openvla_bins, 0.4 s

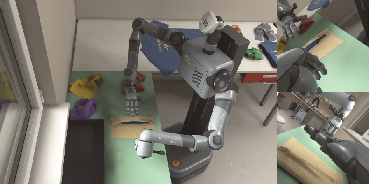R -33 105 1692, -4 90 43, 11 43 -89, 53, tips 97 78 67, 33 142 97, 6 153 102, -22 145 96. L 23 327 1483, -8 69 71, 8 72 -69, 41, tips 17 -18 123, 26 -75 125, 6 -75 124, -15 -75 121. Base. Camera 2133, 8 -69 -72

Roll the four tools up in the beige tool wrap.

128 128 128 128 128 128 206 138 113 122 128 128 128 128 128 128 128 127 128 128 128 128 128 128 128 109 128 128 128 128 128 128 128 128 128 128 128 128 128 128 128
